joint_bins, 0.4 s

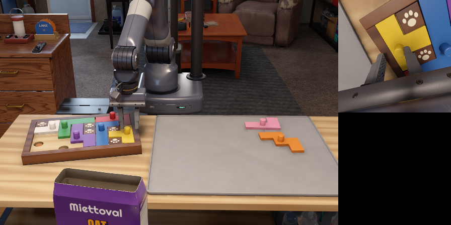R joints 9 37 83 0 61 -10, 526 -78 927, 0 0 -100, 2 -100 0, 36. Torso joints 479. Base. Camera 1693 95 1548, -90 -3 -44, -3 100 -1

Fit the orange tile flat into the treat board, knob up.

87 122 129 129 133 146 82 128 128 128 128
